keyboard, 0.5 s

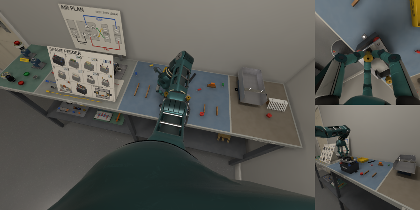R 49 679 489, 0 100 0, 98 0 18, 22, tips 0 -18 152, 18 10 153, -17 10 153. Base. Camera 1688, 0 86 52, 100 0 0

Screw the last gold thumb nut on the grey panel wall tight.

> e48 x17 thumb 0 6 -4 index -9 -4 -5 middle 10 -4 -5
